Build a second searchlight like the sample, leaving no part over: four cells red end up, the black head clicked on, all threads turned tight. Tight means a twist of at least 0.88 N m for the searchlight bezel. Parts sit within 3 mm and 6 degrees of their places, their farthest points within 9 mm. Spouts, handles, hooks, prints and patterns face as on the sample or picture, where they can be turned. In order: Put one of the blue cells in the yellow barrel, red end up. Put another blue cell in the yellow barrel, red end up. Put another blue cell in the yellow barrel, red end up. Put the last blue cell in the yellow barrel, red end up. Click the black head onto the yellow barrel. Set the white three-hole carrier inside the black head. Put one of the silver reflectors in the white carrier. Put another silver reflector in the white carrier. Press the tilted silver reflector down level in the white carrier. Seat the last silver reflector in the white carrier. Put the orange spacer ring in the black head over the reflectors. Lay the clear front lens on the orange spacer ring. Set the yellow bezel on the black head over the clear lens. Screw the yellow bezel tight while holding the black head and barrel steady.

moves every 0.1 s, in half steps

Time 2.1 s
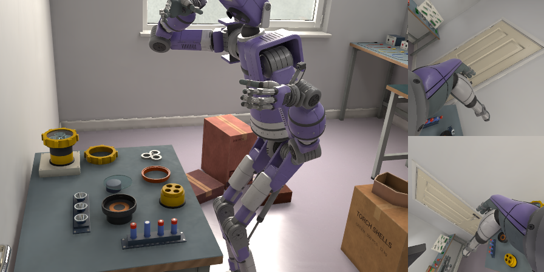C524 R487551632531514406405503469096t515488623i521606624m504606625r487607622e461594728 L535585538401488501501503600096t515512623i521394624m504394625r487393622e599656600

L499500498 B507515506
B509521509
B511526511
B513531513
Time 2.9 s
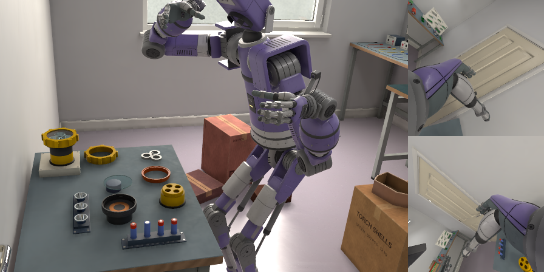C524 R489551604537514408407503463096t515488623i521606624m504606625r487607622e456594696 L542585514401488495495502600096t515512623i521394624m504394625r487393622e602656577

B515534514
B513532513
B512528512
B510525510
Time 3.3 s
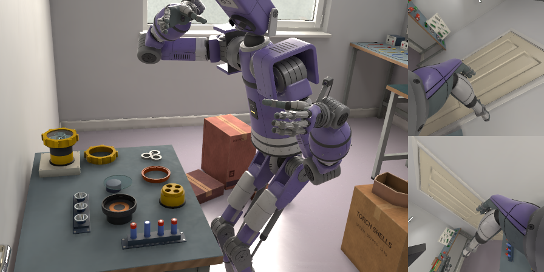C524 R491552584541514410409503459096t515488623i521606624m504606625r487607622e455594677 L548585496401488491491502600096t515512623i521394624m504394625r487393622e605656564

B508519508
B505513505
B503506503
hold
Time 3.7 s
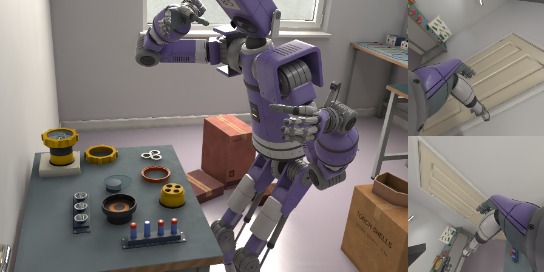C524 R492552576542515411409503458096t515488623i521606624m504606625r487607622e454594668 L551585488401488489489502599096t515512623i521394624m504394625r487393622e607656558

hold
hold
hold
hold
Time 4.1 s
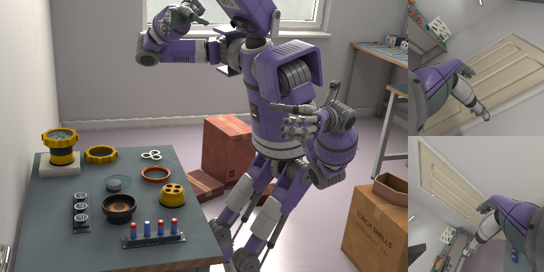C524 R492551576542514411409503458096t515488623i521606624m504606625r487607622e454594668 L551585489401488489489503599096t515512623i521394624m504394625r487393622e607656558

hold
R506504498501496498500
R514512496503490495500
R523520494504482491500e502514508
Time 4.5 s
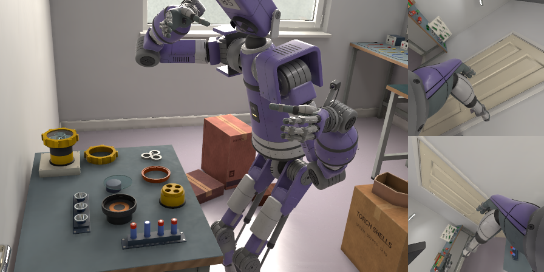C524 R493552576544515412410504456096t515488623i521606624m504606625r487607622e454595668 L551585489401488489489503599096t515512623i521394624m504394625r487393622e607656558

R531524494502476485500e501518512
R540528496503468481500e504524514
R548530500504462474500e505532513
R555524504502458467500e506534515
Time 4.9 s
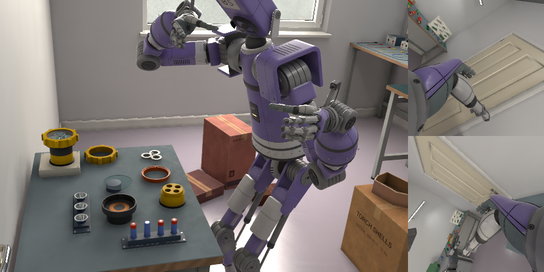C524 R503558575565509425425517437096t515488623i521606624m504606625r487607622e455600670 L551585489401488489489503599096t515512623i521394624m504394625r487393622e607656558

R554520511498456459500e508540516
R550506518496456452500e509542520
R543494524493456440500e514546523
R525480526488458431500e517548525
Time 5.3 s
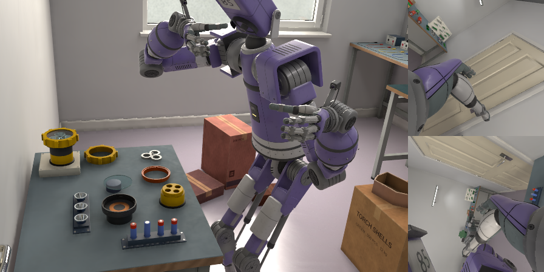C524 R514559580584480449458537417096t515488623i521606624m504606625r487607622e457609674 L551585489401488489489503599096t515512623i521394624m504394625r487393622e607656558

R501466529487464417500e519554526
R465454526490470397500e524558523
R423450522496470373500e530564519
R374460514504466346500
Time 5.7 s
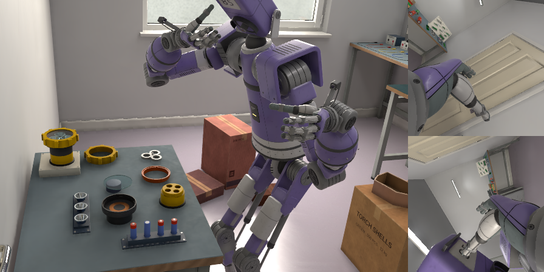C524 R507547586555422470511542410096t515488623i521606624m504606625r487607622e462620679 L551585489401488489489503599096t515512623i521394624m504394625r487393622e607656558

R337486509509458326500
R323522504507450320500
R326564499500448324500
R334604497492448324500e562574499
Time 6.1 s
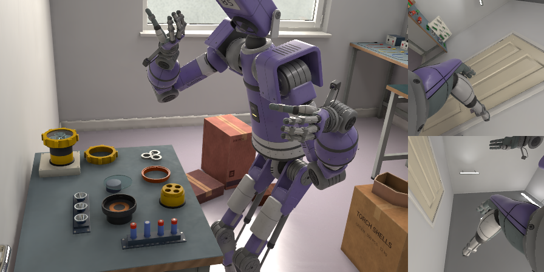C524 R467551587451420465568490427096t515488623i521606624m504606625r487607622e472637680 L551585489401488489489503599096t515512623i521394624m504394625r487393622e607656558

R354638496483452329500e563568502
R380664498475458331500e567564503
R409682501470466336500e569558505
R443682502467474347500e567550505
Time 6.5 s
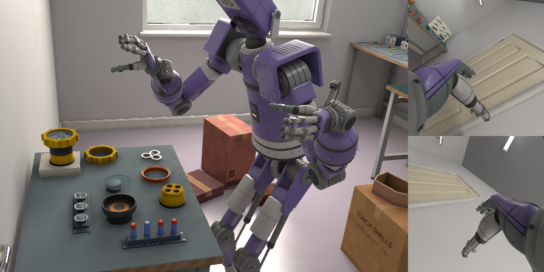C524 R440587585416505447525415453096t515488623i521606624m504606625r487607622e485650681 L551585489401488489489503599096t515512623i521394624m504394625r487393622e607656558

R469682506464482352500e569546505
R492666508465490364500e565538504
R509646510469498380500e559530505
R521630511472504394500e555524504
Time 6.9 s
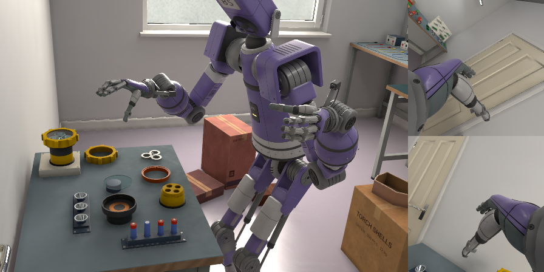C524 R438621586452556432448420471096t515488623i521606624m504606625r487607622e499658683 L551585489401488489489503599096t515512623i521394624m504394625r487393622e607656558

R528612513473508404500e550522503
R532596512478508415500e545518505
R532578510481508428500e538512503
R528562511487510441500e532508502
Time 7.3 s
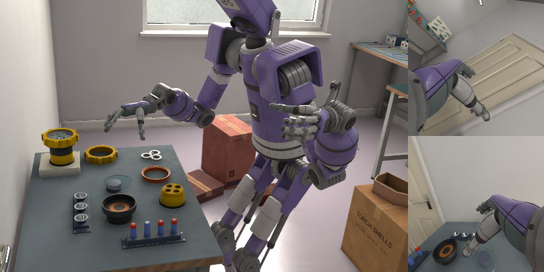C524 R445644588490563423407467485096t515488623i521606624m504606625r487607622e509662684 L551585489401488489489503599096t515512623i521394624m504394625r487393622e607656558

R525552510489508451500e526506504
R518536508493506465500e519504501
R511520503497504480500e511502501
R504508501500502492500
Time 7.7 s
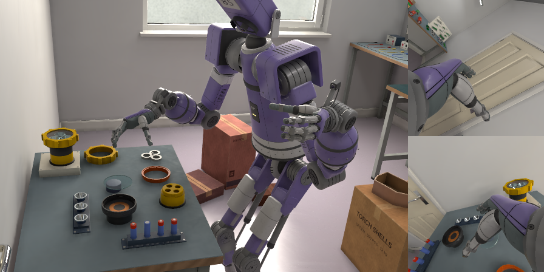C524 R451654590506557418400499492096t515488623i521606624m504606625r487607622e513662685 L551585489401488489489503599096t515512623i521394624m504394625r487393622e607656558

hold
R500500500500500500500
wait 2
Lm500503500
Li498500500m500520498r500513502
Li496500500m500547483r501546492
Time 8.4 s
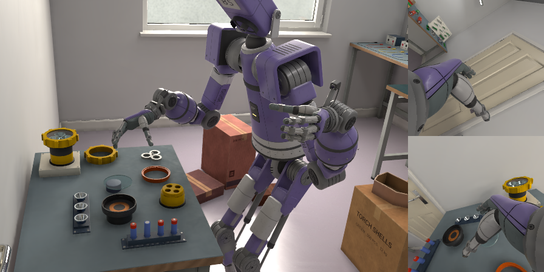C524 R451654590506557418400500493096t515488623i521606624m504606625r487607622e513663685 L551585489401488489489503599096t515512623i521394624m504399625r487395622e607656558

Li495500500m502557459r502562468
Li496500500m502541454r502552450
Lm502517466r502524456
hold
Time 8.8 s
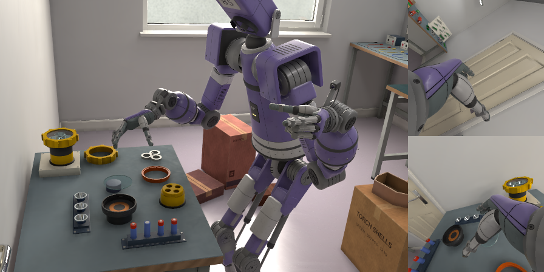C524 R451654590506557418400500493096t515488623i521606624m504606625r487607622e513663685 L551585489401488489489503599072t515512623i516395624m506456579r490460578e607656558

Lm500501495r501501492
Lt500499500i500505501m500500498r500499494
R505506503 L496508501499502498500t500494501i500511501
R513512503 L492518500499502496500t500488501i500516501
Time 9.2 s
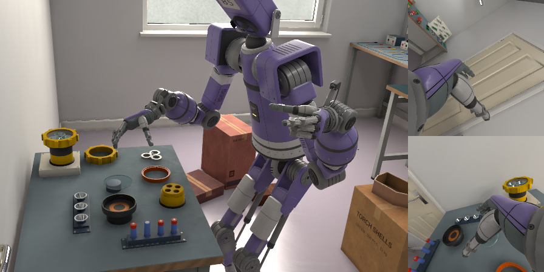C524 R451654590506557418400500493096t515488623i521606624m504606625r487607622e514663685 L551585489401488489489503599069t515511623i515398625m506456574r490460568e607656559

R527528508 L480536503500506492500t500484501i500514500
R542542510 L470556504498508486500t500487500i500513500
R551552514 L460576506499510482500t500488500i500513500
R551552514 L453588508498512478500t500487500i500513500
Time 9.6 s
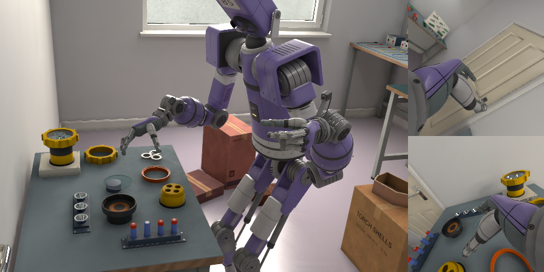C524 R459663592506557418400500493096t515488623i521606624m504606625r487607622e524663689 L544597490400497495495504600042t515494624i516418625m506456574r490460566e606658564

R540542510 L447592512498514476500t500487500i500512500
R529528507 L446592514498514476500t500489500i500510500
R516516504 L443592519498514476500t500491500i500504500
L444588523498514478500t500499500
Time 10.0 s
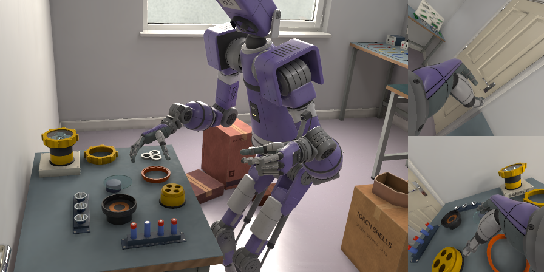C524 R465669594506557418400500493096t515488623i521606624m504606625r487607622e532663692 L533617493401514505506506600022t515480624i516430625m506456574r490460566e606659570

L443590527498514478500t501489498i501513497m500500499r500500499e512498515
L445586529498512478500t500499500i499502500m500500501r500500501e519494510
L446586532498512478500t499496500m500500501
L445588537496514478500t500489498i501508498m500500499r500500499
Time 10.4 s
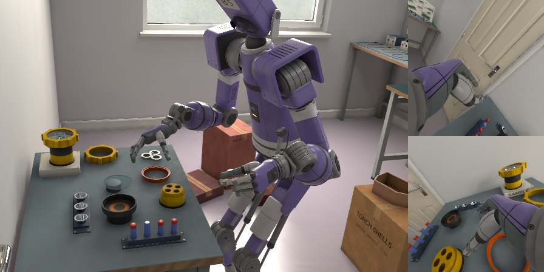C524 R466669594506557418400500493096t515488623i521606624m504606625r487607622e532663692 L521636500405530514516505599015t515475624i515434625m506456574r490460566e608659573

L446588541498514478500t500501500i500498500m500500499r500500499e507496502
L449586542498512478500t500501501i500497501m501500500r500500499e509494496
L450586538498512478500m500500501r500500501
L449586534498514478500
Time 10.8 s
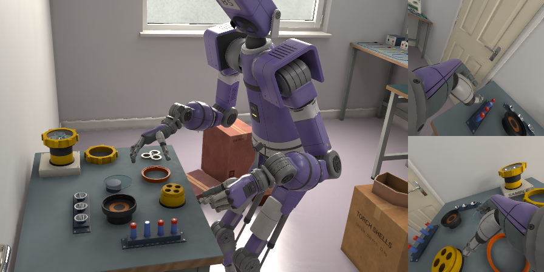C524 R466669594506557418400500493096t515488623i521606624m504606625r487607622e532663692 L510656508413544522526503597015t515474624i516433625m507456574r490460565e608659573

L450580530499512480500
L455572524497510482500
L467554517498508486500
L478536512499506490500
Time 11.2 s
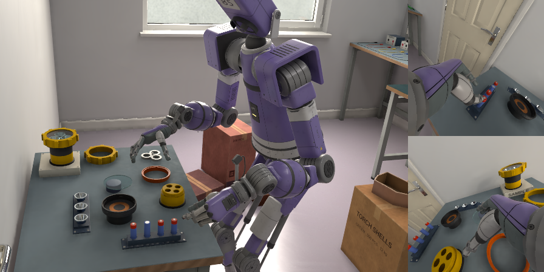C524 R465669594506557418400500493096t515488623i521606624m504606625r487607622e532663692 L501671514422555528534500594015t515474625i516432626m506456574r490460566e603661572

L489518505
hold
L500500500
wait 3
Ri499500500m500490500r500497501
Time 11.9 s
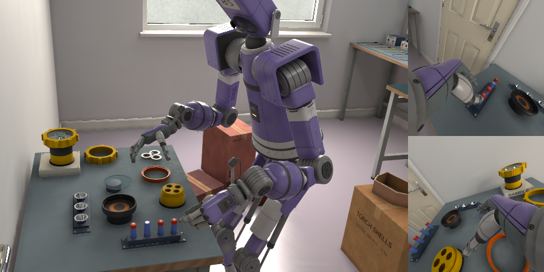C524 R465669594506557418400500493096t515488623i521606624m504606625r487607622e532663692 L499674515423557529535500594015t515474625i516432626m506456574r490460566e601661572

Ri497500500m500465493r500476499
Ri495500500m501445471r501442481
Ri495500500m502450457r502439455
Rm502471460r503459449
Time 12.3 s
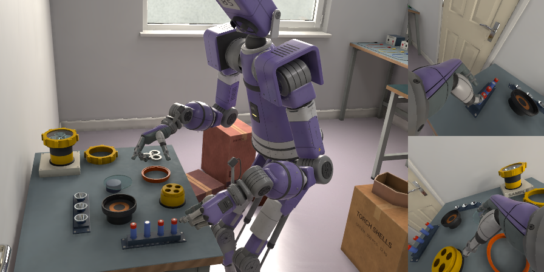C524 R466669594506557418400500493076t515488623i517605624m505553600r488552605e532663692 L500674515423557529535500594015t515474625i516432626m506456574r490460566e601661572

Rm501491478
Rm501498492r501499488
Rm500500495r500500494
Rm500500496r500501496
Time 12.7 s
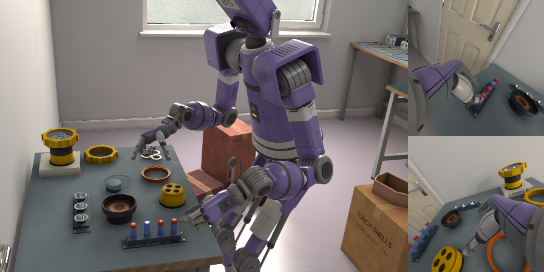C524 R466669594506557418400500493072t515488623i515605624m506544577r490540570e532663692 L500674515423557529535500594015t515474625i516432626m506456574r490460566e601661572

hold
hold
Rt500505502i500490502 L498504501499500498500
Rt500510502i500484502 L496510501
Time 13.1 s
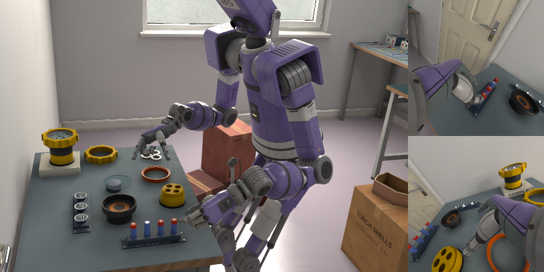C524 R466669594506557418400500493067t515490624i515600625m506544574r490540566e532663692 L499674515424558529535500594015t515474625i516432626m506456574r490460566e601661572

Rt500511501i500484501 L490516503
Rt500512500i500488500 L483520506e495500497
Rt500510500i500489500 L477522508e497500490
Rt500511500i500488500 L475524508e492502494
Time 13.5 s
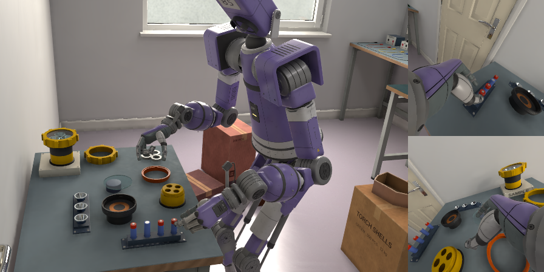C524 R466669594506557418400500493044t515504625i515583626m506544574r490540566e532663692 L496679516424558529535500594015t515474625i516432626m506456574r490460566e600662571

Rt500512500i500488500 L478520510
Rt500510500i500488500 L482514509t500495500i499504500
Rt500510500i500495500 L487510505t500493500i500506500
Rt500509500i500495500 L492506502t500493500i500506500
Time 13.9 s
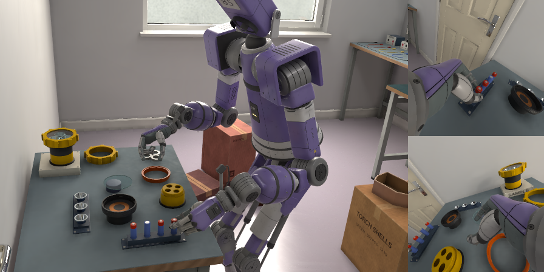C524 R465669594506557418400500493026t515517625i515571626m506544574r490540566e532663692 L492682517424558529535500594009t515470625i515436626m506456574r490460566e597663571

Rt500509500i500497500 Lt500494500i501507500
Rt500500499i500495499 Lt500494500i501506500
Rt500505499i500491498m500500498r500500498 Lt500497499i500504499
Rt500503500i500499500m500499500r500500499 Lt501492497i501507497m500500499r500500499
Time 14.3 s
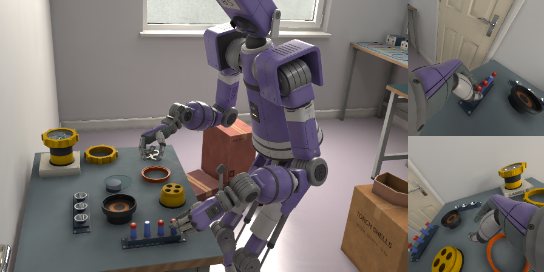C524 R466669594506557418400500493017t515522624i515565624m506544573r490540565e532663692 L492682517424558529535500594005t515468625i516439626m506456574r490460566e597663571

Rt500505500i500498500m500500499 Lt501488496i502511496m500500497r500500497
Rt500500501i500504501m500500501r500500501 Lt501487496i502511496
Rt500501500 Lt501487496i502512496m500500497r500500497
L500492500m500500497r500500497
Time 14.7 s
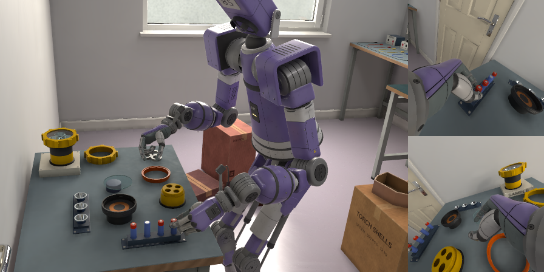C524 R466669594506557418400500493016t515525625i516568625m506543574r490540566e532663692 L492682517424558529535500594004t515467625i516440625m506456571r490460563e597663571

L500482500m500500497
L500466500m500500497r500500497
L499454502
L497444511498504501500m500500497r500499497
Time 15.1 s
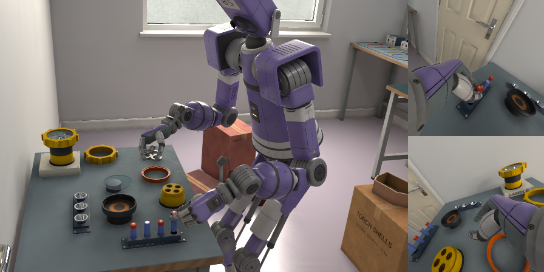C524 R465669594506557418400500493015t515525624i516568625m506543574r490540566e532663692 L492674518424558529535500594004t515467625i516440625m506456568r490460560e596663571

L494444524500510500500
L490452548500518500500
L484466572500524500500m500500497r500499498
L478482590500532500500
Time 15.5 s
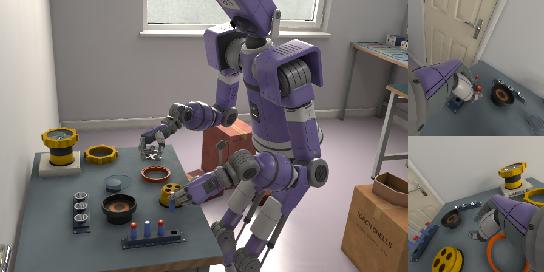C524 R466669594506557418400500493015t515525624i516568625m506543574r490540566e532663692 L489665530428558539548500588004t515467625i516440625m506456565r490458557e597662569

L474492600500536500500
L473502604500538500500m500499499r500499499
L474508606502536499500
L482514598502532499500
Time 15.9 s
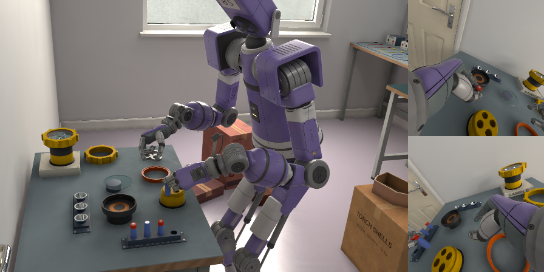C524 R466669594506557418400500493015t515525624i516568625m506543574r490540566e532663692 L485666550440558554567500574004t515467625i516440625m506455563r490457556e597662567

L490514583500526500500
L497512559500518500500
L501508535500512500500
L502504514
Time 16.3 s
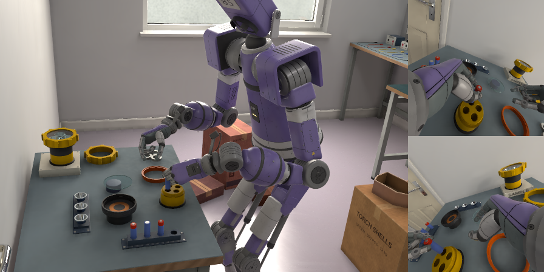C524 R465669594506557418400500493015t515525624i516568625m506543574r490540566e532663692 L484668564449559563577500564004t515467625i516440625m506455563r490457556e597662568

L501502504
hold
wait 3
L500502500501500502500
L500506500
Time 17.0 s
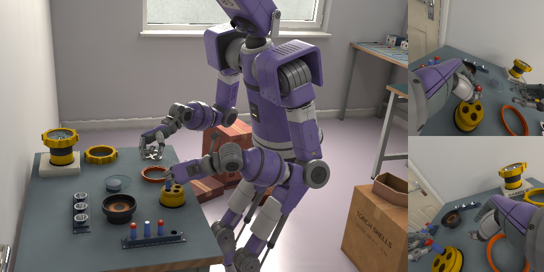C524 R465669594506557418400500493015t515525624i516568625m506543574r490540566e532663692 L484669564448558563577500564004t515467625i516440625m506455563r490457556e597662567

L501512502501500502500
L501520502501500502500
L500530500
L500538500
